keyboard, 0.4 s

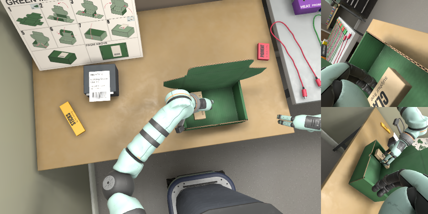R 420 815 113, 9 98 19, -98 5 20, 63, tips 13 1 104, 17 77 105, 3 77 105. L 135 913 187, -8 98 19, -99 -6 -13, 36, tips 12 -14 104, 18 -62 105, 3 -63 105. Base. Camera 1810, 0 98 20, 100 0 0

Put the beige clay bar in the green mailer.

L> a2 f49 x14
